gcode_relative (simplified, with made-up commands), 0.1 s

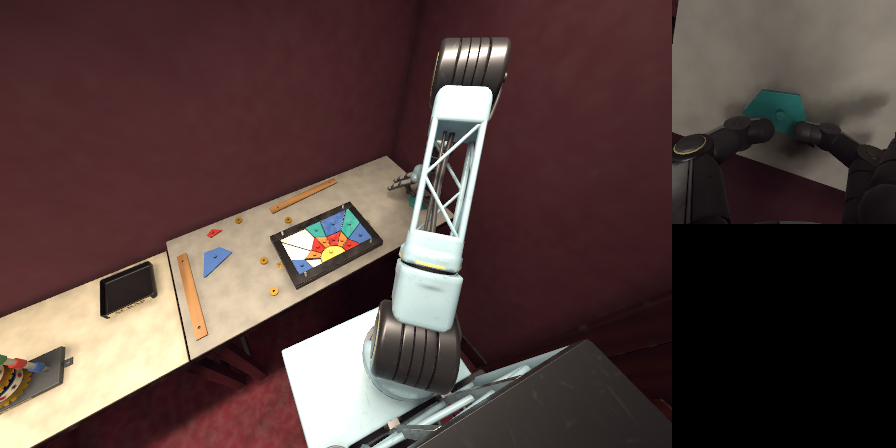R 587 -475 889, 2 2 -100, 85 52 3, 19, tips 0 -22 158, 30 125 156, 0 20 160, -30 125 157. Base. Head -24 52. Camera 9 173 1705, 57 -25 -79, -40 -92 0

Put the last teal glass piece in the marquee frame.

G91 G1 X-1.2 Y-0.6 Z-6.1 A0.0 B0.0 C0.0 S19.7
